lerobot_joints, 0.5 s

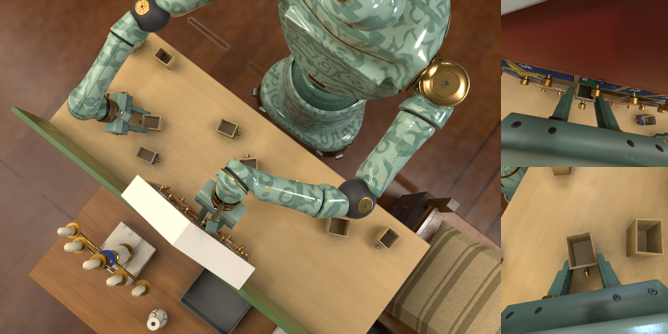R joints 81 39 -78 42 148 -116 -82, 558 -331 25, -29 48 -83, 85 52 0, 41. L joints 89 7 -64 79 80 -116 97, 654 17 220, 56 0 -83, 0 -100 0, 36. Torso joints 254. Base. Camera 569 84 1335, -8 -6 -100, -62 79 0
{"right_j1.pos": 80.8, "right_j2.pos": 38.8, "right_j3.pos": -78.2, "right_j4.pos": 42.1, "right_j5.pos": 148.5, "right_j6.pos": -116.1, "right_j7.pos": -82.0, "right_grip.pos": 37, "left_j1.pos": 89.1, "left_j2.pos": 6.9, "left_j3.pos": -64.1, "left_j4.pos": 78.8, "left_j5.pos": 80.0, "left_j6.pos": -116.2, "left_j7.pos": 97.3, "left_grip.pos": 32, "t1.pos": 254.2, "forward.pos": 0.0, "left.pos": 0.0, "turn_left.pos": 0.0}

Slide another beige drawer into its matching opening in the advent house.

{"right_j1.pos": 82.8, "right_j2.pos": 41.2, "right_j3.pos": -78.1, "right_j4.pos": 46.7, "right_j5.pos": 150.3, "right_j6.pos": -118.2, "right_j7.pos": -77.6, "right_grip.pos": 1, "left_j1.pos": 88.3, "left_j2.pos": 8.9, "left_j3.pos": -64.9, "left_j4.pos": 85.8, "left_j5.pos": 83.3, "left_j6.pos": -120.9, "left_j7.pos": 103.9, "left_grip.pos": 32, "t1.pos": 254.3, "forward.pos": -0.1, "left.pos": 0.0, "turn_left.pos": 0.0}
